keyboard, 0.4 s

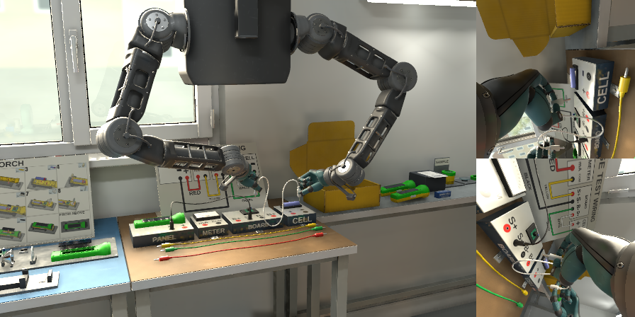R 70 397 1451, 72 65 25, -32 -1 95, 0, tips 18 43 105, 18 64 107, 7 45 63, -10 43 56. L 202 419 1500, -87 49 7, -3 9 -100, 1, tips 18 -35 106, 19 -57 108, 6 -46 62, -10 -44 55. Base. Camera 543, 0 19 98, 100 2 0

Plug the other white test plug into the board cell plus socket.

R> d28 f1 w29 i2 l6 thumb 0 -3 2 index 0 2 1 L> a10 f32 w9 e1 j3 x1
